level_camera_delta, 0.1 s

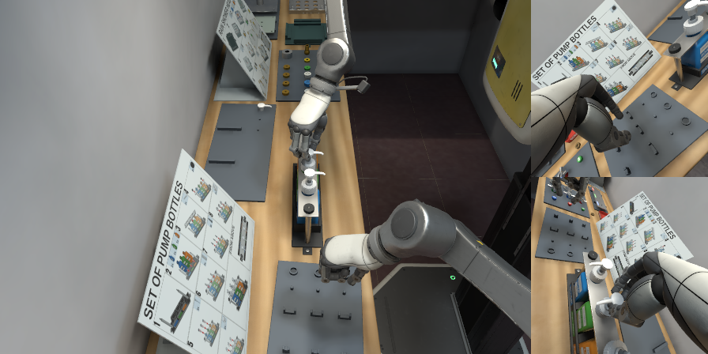R 80 719 816, -1 100 0, -67 -1 -74, 16, tips 16 35 134, 26 68 135, 6 66 134, -11 47 60. L 120 747 473, 0 100 0, 95 0 -30, 12, tips 15 -31 134, 16 -71 136, 7 -47 80, -11 -44 71. Base. Camera 1760, -3 70 71, 100 4 0

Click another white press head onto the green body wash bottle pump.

R500504500500500499485t501527489i497485495m500489496r500500500 L499500500500500500499t500500500i500501500m500500500r500500500
